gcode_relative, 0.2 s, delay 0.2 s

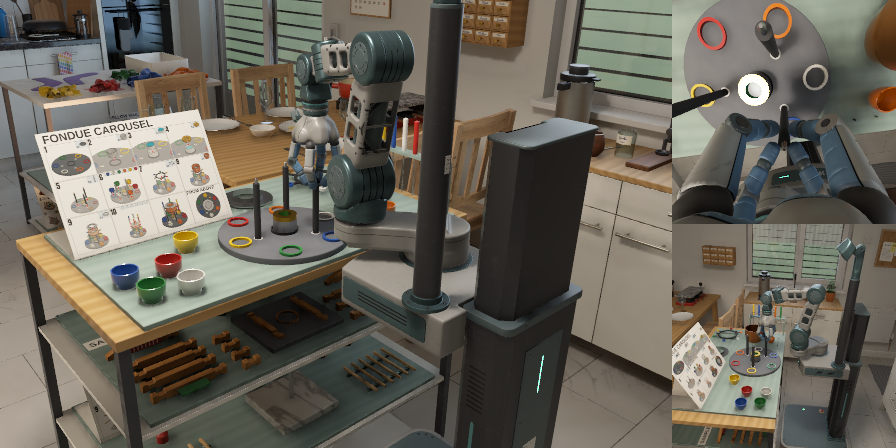R 395 62 167, 0 0 -100, -81 -59 0, 24, tips 0 -22 157, 21 0 157, 0 21 157, -22 0 157. Base. Camera -762 990 673, 70 -60 -39, -65 -76 1

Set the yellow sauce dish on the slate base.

G91 G1 X2.0 Y3.1 Z21.3 A0.0 B0.0 C0.0 S62.7
M100 (thumb) 0.0 -25.1 0.0
M100 (index) 24.8 0.0 0.4
M100 (middle) 0.0 24.8 0.5
M100 (ring) -25.4 0.0 -0.2
